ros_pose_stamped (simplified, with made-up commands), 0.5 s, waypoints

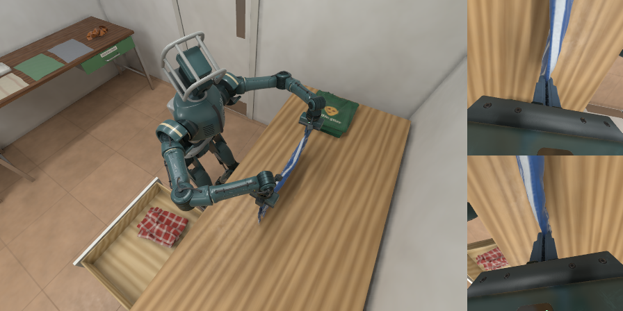R 529 -218 1014, 2 -1 -100, 100 0 2, 2. L 534 265 1014, 4 -1 -100, -100 0 -4, 2. Base. Camera 646 -567 1902, -34 46 -82, 83 55 -4
right_pose: {position: {x: 0.5288, y: -0.2176, z: 1.0142}, orientation: {x: 0.708, y: 0.707, z: 0.007, w: 0.011}}
right_gripper: {position: 0.0025}
left_pose: {position: {x: 0.5342, y: 0.2649, z: 1.0137}, orientation: {x: -0.705, y: 0.709, z: -0.015, w: 0.010}}
left_gripper: {position: 0.0025}
base: {forward: 0.0000, left: 0.0000, turn_left: 0.000}

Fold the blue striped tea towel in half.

right_pose: {position: {x: 0.5288, y: -0.2177, z: 1.0143}, orientation: {x: 0.707, y: 0.707, z: 0.007, w: 0.011}}
right_gripper: {position: 0.0014}
left_pose: {position: {x: 0.5342, y: 0.2650, z: 1.0139}, orientation: {x: -0.705, y: 0.709, z: -0.016, w: 0.010}}
left_gripper: {position: 0.0010}
base: {forward: -0.0002, left: 0.0000, turn_left: 0.000}
